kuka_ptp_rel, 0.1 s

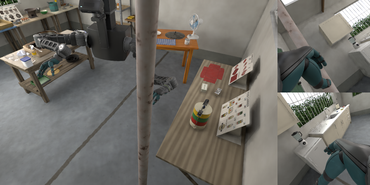R joints 98 69 -90 140 -141 103 -11, 504 -286 558, 81 17 -55, 13 -98 -12, 96, tips 15 -12 123, 21 106 124, 4 106 125, -13 107 122. L joints -6 17 51 111 91 -77 -58, 437 474 404, 62 -34 -71, -62 34 -71, 41, tips 15 -19 125, 23 -75 126, 6 -74 125, -10 -40 66. Torso joints 515. Base. Camera 1248 593 1219, -72 -19 -66, -25 97 -1

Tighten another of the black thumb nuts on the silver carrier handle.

END
